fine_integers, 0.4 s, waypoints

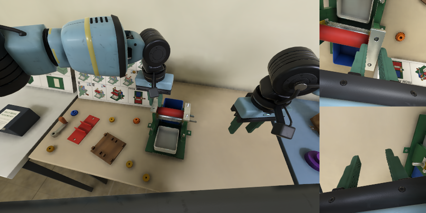R 366 -264 988, -1 0 -100, -1 100 0, 46. L 497 -4 977, 0 0 -100, 26 96 0, 21. Base. Head -3 50. Camera 172 -4 1347, 64 -3 -77, -5 -100 0
36630,-26443,98804,182,-31356,7,4571,49708,-447,97684,4187,31097,-65,2082,0,0,0,-495,8802

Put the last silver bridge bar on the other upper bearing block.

36626,-26464,98814,182,-31354,8,4571,49729,-447,96102,4186,31102,-81,0,18,15,-1,-493,8800
